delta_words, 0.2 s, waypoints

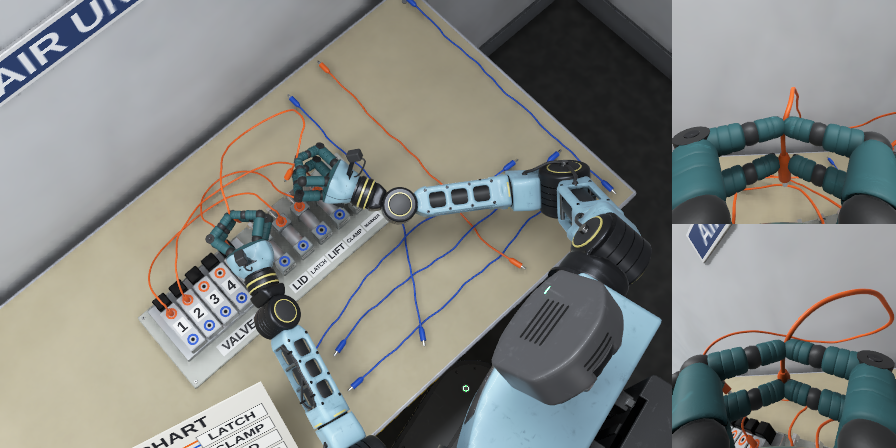R -153 1469 628, -93 -11 35, 27 44 85, 0, tips 19 -5 109, 19 7 110, -19 6 106, -19 -6 106. L -262 1472 540, -41 -8 91, 90 -20 39, 0, tips 19 6 108, 19 -7 108, -19 -11 109, -19 11 107. Base. Camera 1703, -4 94 33, 100 4 0

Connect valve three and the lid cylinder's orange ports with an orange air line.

R left 31 down 31 near 27 tipaway 7 cw 9 tipright 6t500506495i500490493m500497499r500503498 L left 33 down 30 near 32 tipaway 1 ccw 12 tipleft 2t500496497i500507495m500506496r500494496 B500500500
